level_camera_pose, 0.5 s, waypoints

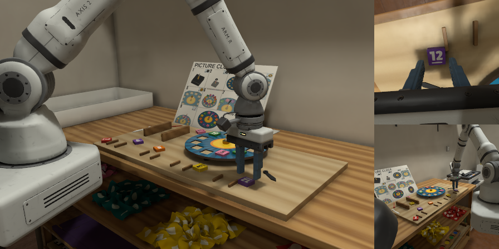R 148 351 793, 1 100 1, -66 0 75, 42. Base. Camera 1201, -1 27 96, 100 3 0
R537588448501600501434500575042 B500500500

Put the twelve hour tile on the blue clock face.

R537591448501600501434500575021
